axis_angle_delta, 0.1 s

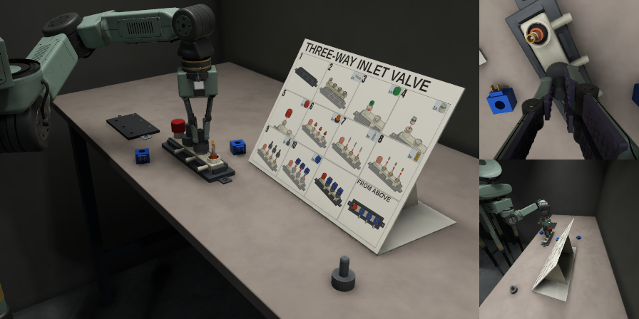R 607 -23 933, 0 0 -100, -90 45 0, 12. Base. Camera 84 -993 1391, 49 76 -44, 83 -55 -2

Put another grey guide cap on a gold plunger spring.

position: 0.0 0.0 -0.1; rotation: 0.00 0.00 -1.00 30.0; gripper: 0.0
base: 0.0 0.0 0.0
